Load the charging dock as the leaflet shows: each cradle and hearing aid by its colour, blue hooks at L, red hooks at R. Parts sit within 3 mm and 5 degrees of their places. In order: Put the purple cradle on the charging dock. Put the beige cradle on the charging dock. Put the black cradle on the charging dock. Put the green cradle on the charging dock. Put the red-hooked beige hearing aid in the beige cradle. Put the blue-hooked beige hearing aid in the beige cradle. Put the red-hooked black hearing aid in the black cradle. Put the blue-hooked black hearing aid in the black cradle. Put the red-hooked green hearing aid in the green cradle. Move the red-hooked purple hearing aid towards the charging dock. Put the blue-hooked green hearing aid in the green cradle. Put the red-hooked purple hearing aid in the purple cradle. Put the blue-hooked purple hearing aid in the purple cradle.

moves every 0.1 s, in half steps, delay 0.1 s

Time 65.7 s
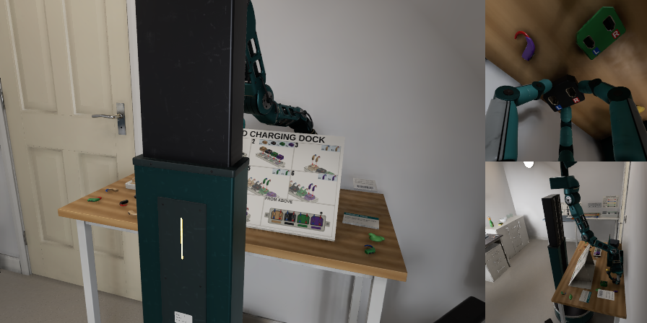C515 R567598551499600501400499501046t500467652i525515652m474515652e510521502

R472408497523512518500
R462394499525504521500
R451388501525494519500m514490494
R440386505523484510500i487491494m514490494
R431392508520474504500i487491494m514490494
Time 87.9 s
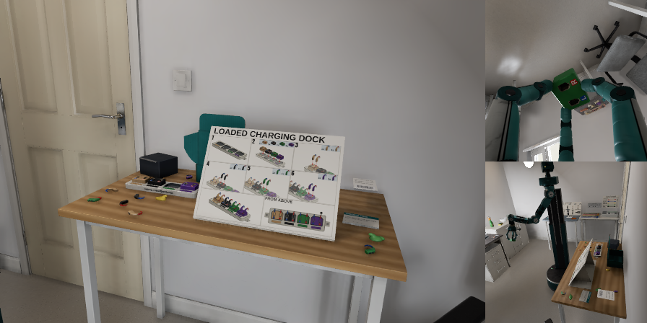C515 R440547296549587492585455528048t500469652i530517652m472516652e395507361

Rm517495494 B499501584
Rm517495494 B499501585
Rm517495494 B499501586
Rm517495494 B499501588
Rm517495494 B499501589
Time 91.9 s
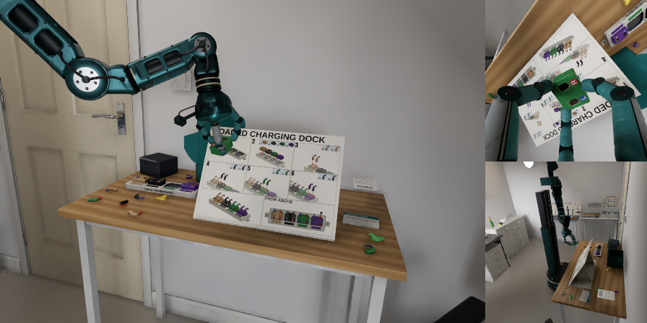C515 R487547468520587545495455589049t500469652i530517652m472516652e413507444

R500538500m517496494e500538500
R500548500m517496494e498544500
R500554500m517496495e498546500
R500548500m517496495e498544500
R500542500m517496495e500542500
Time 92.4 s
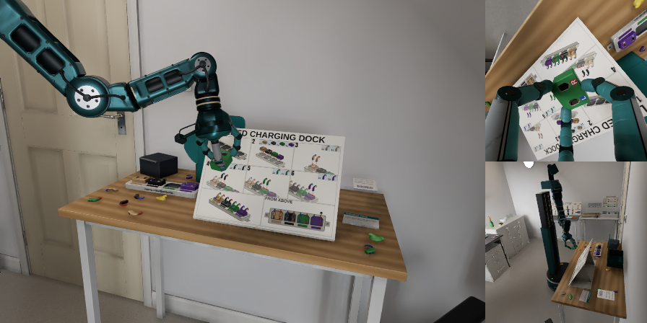C515 R487559468520587545495455589049t500469652i530517652m472516652e412517444

R498540500m517496494e500542500
R498540500m517496494e500542500
R500540500m517496494e500542500
R500540500m517496494e500542500
R500538500m517496495e500542500
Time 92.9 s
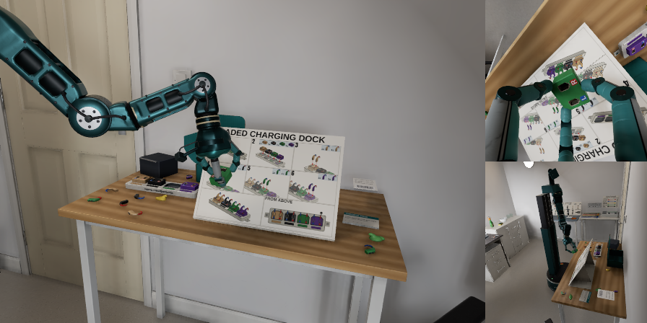C515 R487569468520587545495455589049t500469652i530517652m472516652e412528444

R500542500t501512496m517496495e500542500
R500544500t501512496m517496495e500542500
R500542500t501512496m517496494e500542500
R500536500t501512496m517496494e502542500
R500526500t501512496m517496494e504538501
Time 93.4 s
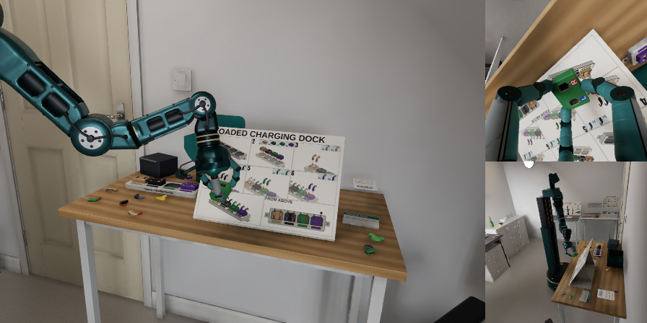C515 R487582468520587545495455589049t500469652i530517652m472516652e412539444

R500512500t501512496m517496495e502522500
Rt501512496m517496495
Rt501512496m517496495
Rt501512496m517496494
Rt501512496m517496494
Rt501512496m517496494
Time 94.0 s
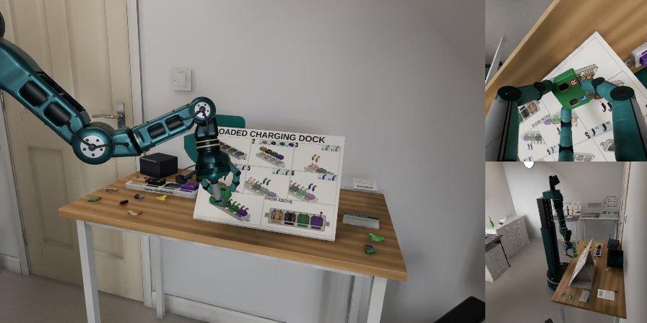C515 R487584468520587545495455589049t500469652i530517652m472516652e413544444

R489498506498492500500t501512496m517496495
R474496514496482497500t501512496m517496495
R458494524494472497500t501512496m517496495
R445492532490462497500t501512496m517496494
R431490542489454494500t501512496m517496494
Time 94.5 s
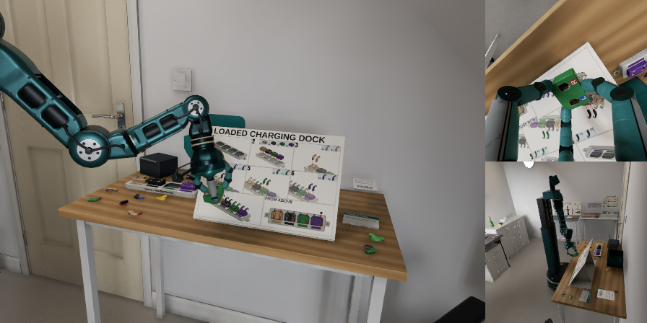C515 R482583471516588545484457589049t500469652i530517652m472516652e410547445

R420490551487446492500t501512496m517496494
R414494562483440489500t501512496m517496495
R412496574481438489500t501512496m517496495
R418502587481442491500t501512496m517496495
R427510598479448491500t501512496m517496494
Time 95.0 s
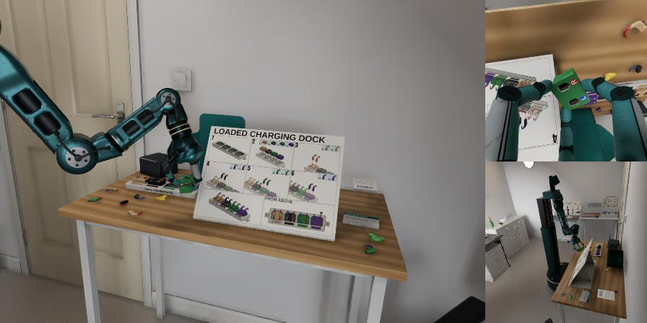C515 R459581488501594535435474571049t500469652i530517652m472516652e397553452

R439516608479448491500t501512496m517496494
R449520612479446491500t501512496m517496494
R459522613481442491500t501512496m517496495
R465524610483438493500t501512496m517496495
R472522603485440494500t501512496m517496495
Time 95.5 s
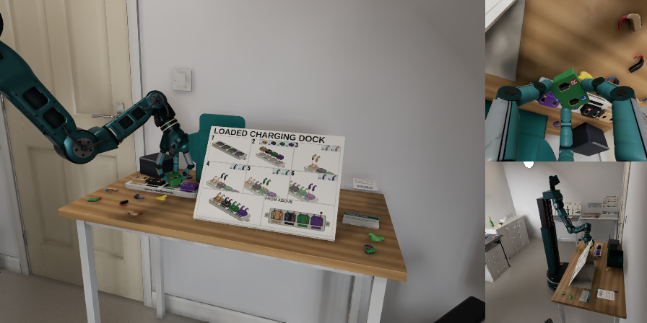C515 R445586517496599514406492533049t500469652i530517652m472516652e390551466

R477520596487444492500t501512496m517496494
R481518584491452493500t501512496m517496494
R483514572493458493500t501512496m517496494
R487512559495466495500t501512496m517496495
R489510547499472496500t501512496m517497495
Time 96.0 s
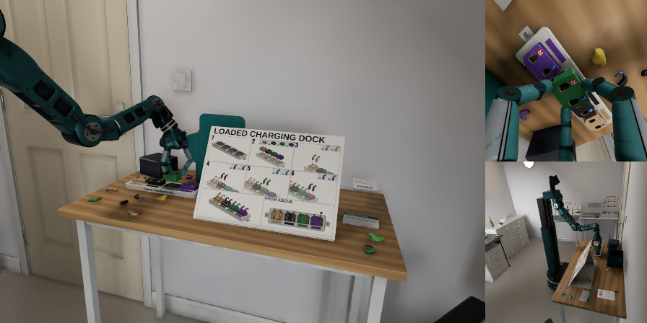C515 R439591539499600501401499488049t500469652i530517652m472516652e389544480

R494506529500482498500t501512496m517497495
Rm517497495
Rt501512496m517497494
R500500500t501512496m517497494
Rm517497495
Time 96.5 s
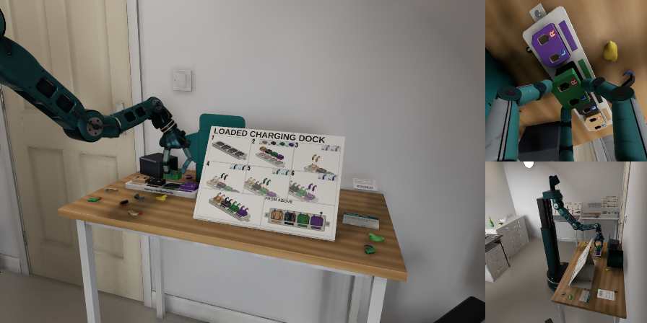C515 R438592544500600500403500477049t500469652i530517652m472516652e388541484

Rt501512496m517497495
R500510498t501512496m517497495
R501526496500502500500m517497495
R503532494m517497495
R503528496m517497495
R501520496m517497495
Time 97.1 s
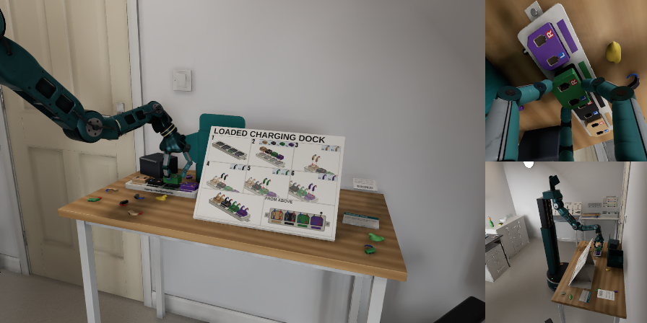C515 R438596544499600500402499478049t500469652i530517652m472516652e388541483

R500514498m517497495
R500510500m517497495
R500508500m517497495
R500510500500500498500m517497495
R500510500m517497495
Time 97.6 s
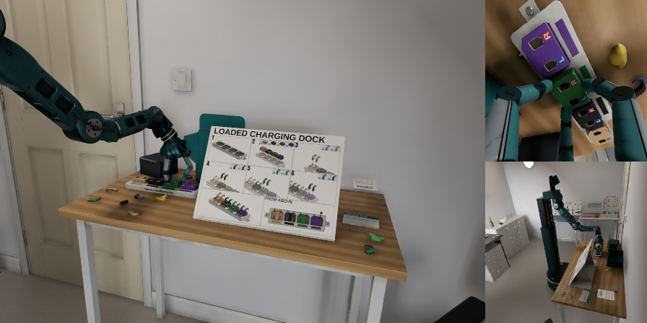C515 R439600543500600500402500478049t500469652i530517652m472516652e388542483

R500508500m517497495
Rm517497495
Rm517497495
Rm517497495
Rt501511497i484490494m515495496
Rt500505499i492495498m507499499
Rt500499500i500500501m499500500
Ri501501500
Rt500498500i501501500m499501500
Rt500498500i502501500m498501500
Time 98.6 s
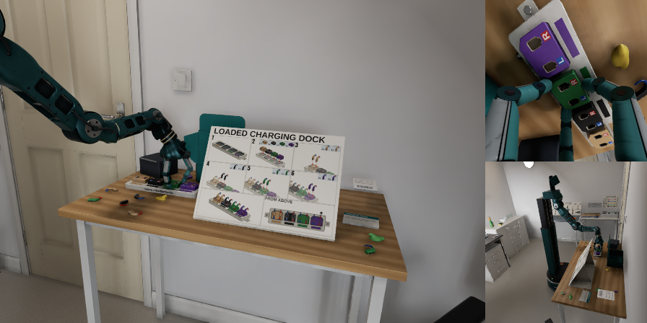C515 R439602543500600500402500478052t500467653i531518653m471517652e388542483

Rt500496500i503502500m497502500
Rt500494500i505503500m495503500
Ri506504500
Ri506503500
hold
R500488500
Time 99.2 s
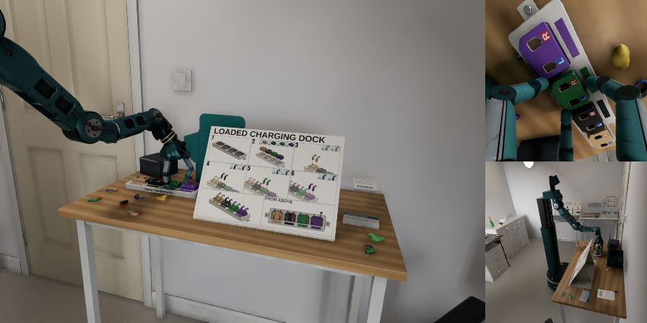C515 R439602543500600500402500478064t500460653i536521652m466520652e388542483

R500470500
R500458500i498499500
R500456500i497498500
R500468500
hold
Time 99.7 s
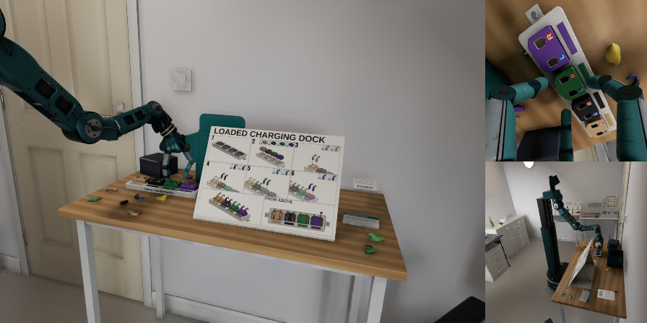C515 R439595543500600500402500478066t500460653i537521653m465520652e388542483

hold
R500500500
hold
Rt500496501i502501501m497502501
Rt500484503i513507503m486508503
Rt500472503i526515503m473516503
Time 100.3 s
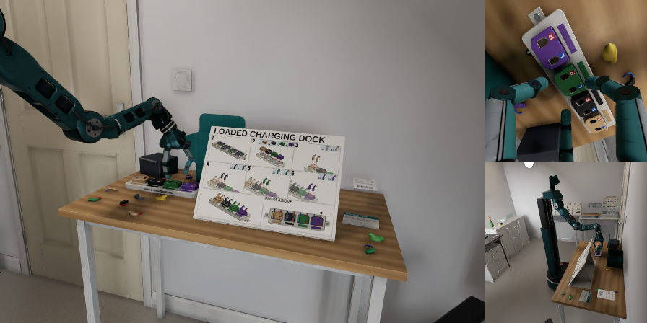C515 R439593543500600500402500478064t500460653i536521653m465520652e388542483

Rt500463499i533519499m469518500
Rt500471497i526515497m474515497
hold
Rt500493498
hold
